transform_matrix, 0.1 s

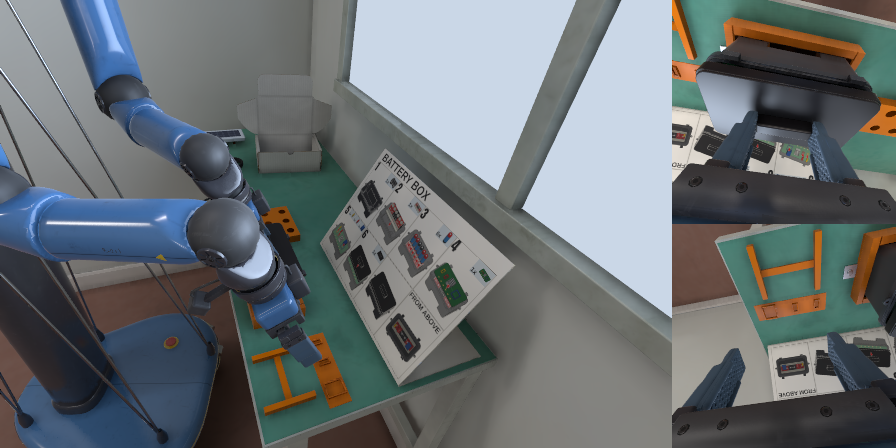R 510 -280 165, 38 13 -92, -31 95 0, 94. L 439 -56 142, 39 13 -91, -31 95 1, 59. Base. Camera 505 -624 621, 10 80 -60, 99 -6 8
right matrix: -0.868 -0.315 0.383 0.510 -0.289 0.949 0.126 -0.280 -0.403 -0.001 -0.915 0.165; gripper: 0.094
left matrix: -0.866 -0.314 0.390 0.439 -0.284 0.950 0.134 -0.056 -0.413 0.005 -0.911 0.142; gripper: 0.059
base: 0.000 0.000 0.000

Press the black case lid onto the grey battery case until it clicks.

right matrix: -0.869 -0.314 0.383 0.510 -0.289 0.949 0.125 -0.280 -0.403 -0.002 -0.915 0.166
left matrix: -0.865 -0.313 0.392 0.439 -0.283 0.950 0.133 -0.056 -0.413 0.004 -0.911 0.134; gripper: 0.049
